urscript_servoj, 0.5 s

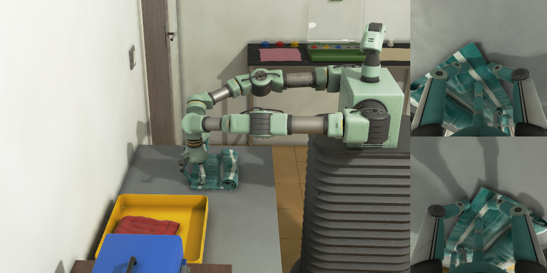R joints 92 1 -123 33 -86 90 0, 657 -100 817, -4 0 -100, -100 0 4, 38, tips 0 -27 146, 23 13 146, -24 13 146. L joints 90 -1 -117 33 -94 92 4, 652 71 817, -3 0 -100, 100 1 -3, 38, tips 0 27 147, 24 -14 147, -23 -14 146. Torso joints 301. Base. Camera 445 1838 1891, 9 -89 -45, -100 -8 -2
servoj([1.5993, 0.0205, -2.1554, 0.5750, -1.5035, 1.5724, 0.0044]) # right
rq_move(187) # right
set_thumb([0.000, -0.027, 0.146]) # right
set_index([0.023, 0.013, 0.146]) # right
set_middle([-0.024, 0.013, 0.146]) # right
servoj([1.5727, -0.0145, -2.0382, 0.5676, -1.6368, 1.6117, 0.0620]) # left
rq_move(186) # left
set_thumb([0.000, 0.027, 0.147]) # left
set_index([0.024, -0.014, 0.147]) # left
set_middle([-0.023, -0.014, 0.146]) # left
set_torso([0.301])
set_base([0.000, 0.000, 0.0000])

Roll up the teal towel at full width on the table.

servoj([1.5942, 0.0177, -2.1559, 0.5673, -1.5035, 1.5717, 0.0007]) # right
rq_move(212) # right
set_thumb([0.000, -0.018, 0.147]) # right
set_index([0.018, 0.011, 0.146]) # right
set_middle([-0.017, 0.010, 0.146]) # right
servoj([1.5649, -0.0217, -2.0393, 0.5481, -1.6362, 1.6138, 0.0508]) # left
rq_move(214) # left
set_thumb([0.000, 0.018, 0.147]) # left
set_index([0.017, -0.009, 0.147]) # left
set_middle([-0.016, -0.009, 0.147]) # left
set_base([0.000, 0.000, 0.0001])
